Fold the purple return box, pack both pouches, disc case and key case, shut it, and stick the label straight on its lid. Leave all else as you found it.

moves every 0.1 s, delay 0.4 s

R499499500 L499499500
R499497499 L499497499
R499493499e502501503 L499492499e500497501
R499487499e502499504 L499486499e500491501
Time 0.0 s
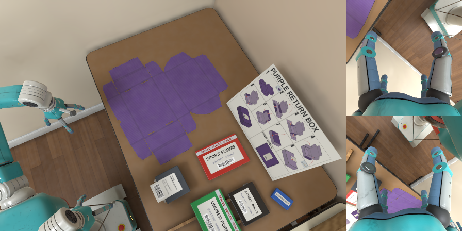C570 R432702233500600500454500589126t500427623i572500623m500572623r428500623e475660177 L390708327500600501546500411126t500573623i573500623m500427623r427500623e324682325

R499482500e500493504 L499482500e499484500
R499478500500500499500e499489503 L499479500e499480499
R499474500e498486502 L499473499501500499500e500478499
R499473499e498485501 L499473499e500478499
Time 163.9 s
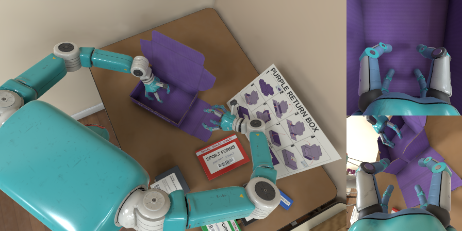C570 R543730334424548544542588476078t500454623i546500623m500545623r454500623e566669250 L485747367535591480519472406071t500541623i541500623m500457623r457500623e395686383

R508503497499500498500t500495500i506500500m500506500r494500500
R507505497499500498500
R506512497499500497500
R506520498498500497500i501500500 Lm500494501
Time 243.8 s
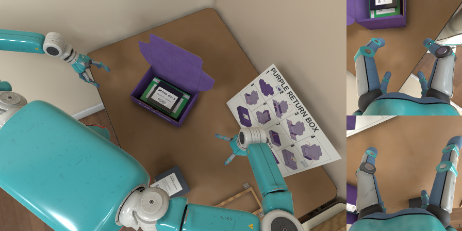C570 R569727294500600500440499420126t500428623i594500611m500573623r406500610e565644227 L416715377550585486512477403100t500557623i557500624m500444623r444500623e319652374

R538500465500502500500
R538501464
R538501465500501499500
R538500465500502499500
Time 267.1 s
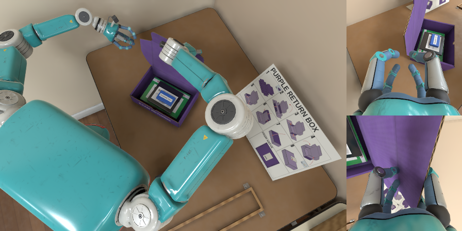C570 R520686382533581548589456512031t500478623i522500623m500522623r477500624e536620296 L454705415583553483523440423032t500523623i523500623m500477623r478500623e347674388

R500503498517500489500
R500503498517501489500t500501500
R499503498517501490500m500499500r502500499
R499503497517500490500
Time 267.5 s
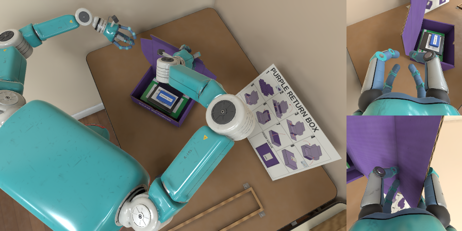C570 R520686382544559568581442498031t500478623i522500623m500522623r477500623e536621296 L454705415583553483523440423032t500523623i523500623m500477623r478500623e347674388

R499504497517500489500r502500500e487512515
R499504497517501489500i498500500e464494523
R500504498516501490500e451487526
R500502499513501492500r500500501e460496521
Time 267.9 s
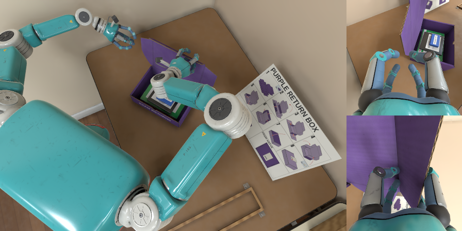C570 R520687382551534579572433482030t500478623i522500623m500522623r478500623e536627299 L454705415583553483523440423032t500523623i523500623m500477623r478500623e347674388

R501501499509501494500r499500500e476503513
Rt500499500
hold
R501499500501501499500
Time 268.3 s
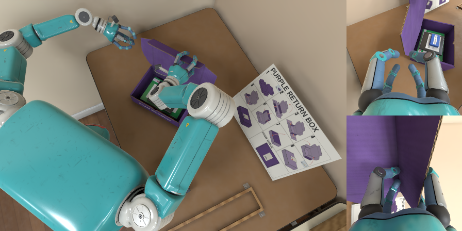C570 R519688381553506584562430466029t500479623i522500623m500522623r479500623e523626307 L454705415583553483523440423032t500523623i523500623m500477623r478500623e347674388

hold
R501499500500501499500t500494501i504500500m500504501r496500500
R501499499498501501500t500493501i505500500m500505501r495500500
R500498499495501503500t500492501i505500500m500505500
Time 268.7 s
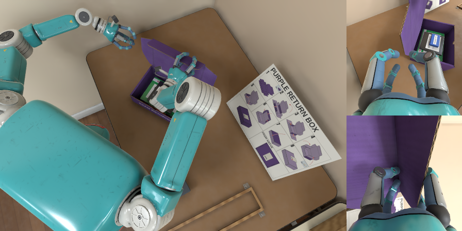C570 R519688380553497584559430460030t500479623i522500623m500522623r478500623e517626310 L454705415583553483523440423032t500523623i523500623m500477623r478500623e347674388

R500496499490501505500t500493501i504500500m500504500
R500494499486501507500e504476487
R500493498485500509500t500497500i501500499e504475485
R499493498484500509500t500499500
R499491497484501509500t500504499i495500499m500495498r505500499
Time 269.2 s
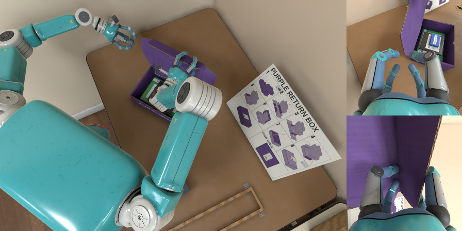C570 R519688380554502584561430463039t500474623i526500623m500526624r474500623e518624309 L454705415583553483523440423032t500523623i523500623m500477623r478500623e347674388

R497486495485501509500t500510497i488500497m500487496r512500496
R493472487486500509500m500488496
R489460480486500509500t500504499i495500498m500495498r505500498
R492466478490503512500i499500500
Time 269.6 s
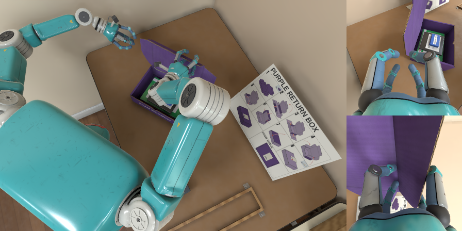C570 R519686380552528581569431479045t500470623i528500623m500528624r473500623e520614303 L454705415583553483523440423032t500523623i523500623m500477623r478500623e347674388

R498479481494505515500t500502500i497500500m500497500r503500500e507481473
R504492485497507516500t500504499i496500499m500496499r504500499
R507497487500509516500t500505499i494500498m500494499r506500498
R508501488501509516500t500497502i503500502m500503502r496500502
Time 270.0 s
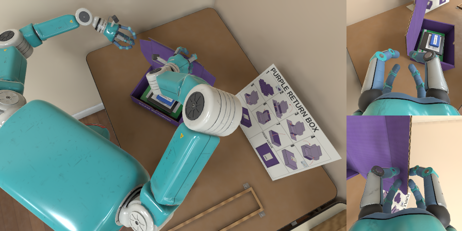C570 R517678376548549573577437491026t500479621i518500620m500518620r483500620e521600291 L454705415583553483523440423032t500523623i523500623m500477623r478500623e347674388

R509502488501509516500i508500504m500508504r491500504
R509502488501509516500
R508501488501509516500
R508501487500508516500
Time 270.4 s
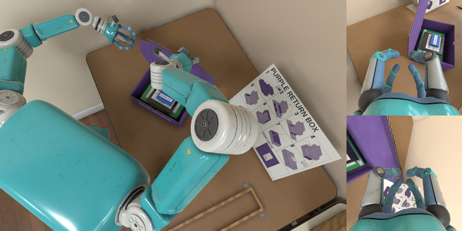C570 R516671368541564565589455489021t500481621i516500620m500515620r485500620e526595281 L454705415583553483523440423032t500523623i523500623m500477623r478500623e347674388

R508501488501508516500i501500500
R508502488501509516500m500501500e514505484
R508502488500509516500
R508501488501509515500
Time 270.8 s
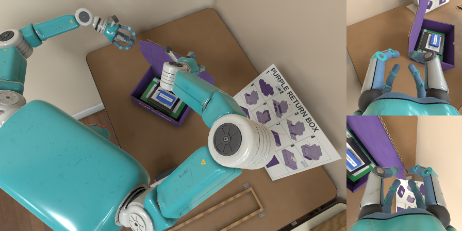C570 R520672362531573561595481474030t500478623i522500623m500521623r478500623e535598275 L454705415583553483523440423032t500523623i523500623m500477623r478500623e347674388

R508502487501508516500
R508502487501508516500
R508501488501509516500
R508501488501509516500
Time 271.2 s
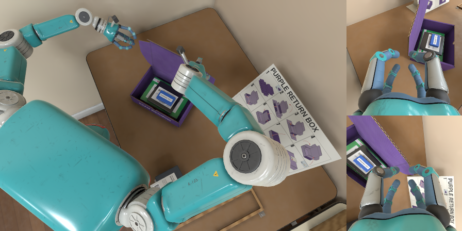C570 R524674357520579558592505461032t500477623i523500623m500522623r477500623e541600267 L454705415583553483523440423032t500523623i523500623m500477623r478500623e347674388

R508502488500509516500
R508502488501508516500
R508502488501508516500
R508502487501509516500e508510481
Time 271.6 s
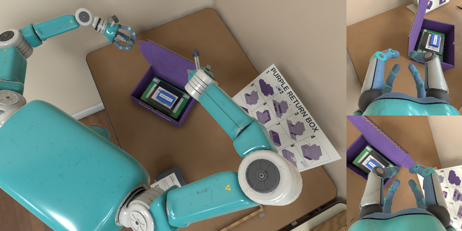C570 R527675353510581557584524451032t500477623i523500623m500523623r477500623e548604259 L454705415583553483523440423032t500523623i523500623m500477623r478500623e347674388

R508502487501509516500e507509481
R508501488501508516500
R508502488501508516500
R509503488500509516500
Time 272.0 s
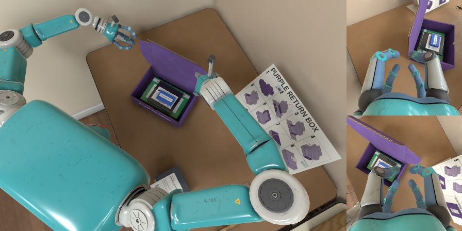C570 R531676347496581558566546440032t500477623i523500623m500523623r477500623e554610250 L454705415583553483523440423032t500523623i523500623m500477623r478500623e347674388

R508502488500509516500
R508503490501508516500
R509506492501508516500
R510508495500508516500
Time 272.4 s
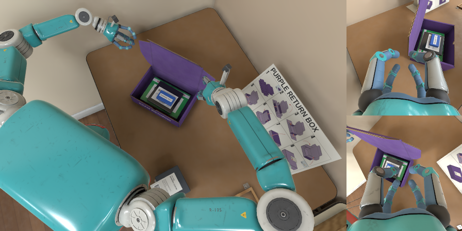C570 R534678342484578560544560434032t500477623i523500623m500523623r477500623e557615242 L454705415583553483523440423032t500523623i523500623m500477623r478500623e347674388

R511510498500507516500
R513514504500506517500
R515518510499506517500
R516525519498504517500
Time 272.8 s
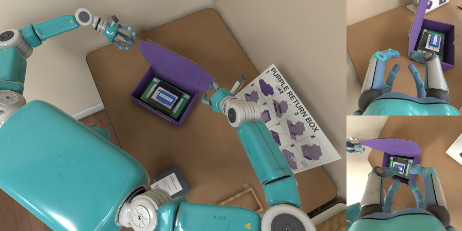C570 R537679338475573563522568430032t500477623i523500623m500523623r477500623e560621235 L454705415583553483523440423032t500523623i523500623m500477623r478500623e347674388

R517530527498503517500
R519533531498502517500
R519533530498502516500
R514525523499502512500
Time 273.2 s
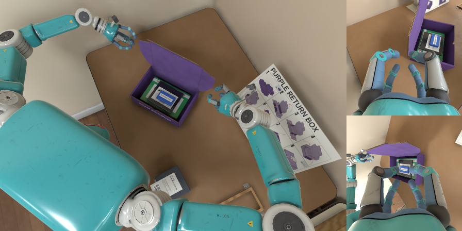C570 R543685339464566566497570429032t500477623i523500623m500523623r477500623e563629235 L454705415583553483523440423032t500523623i523500623m500477623r478500623e347674388

R509515515499501508500
R504506507
hold
R500499499
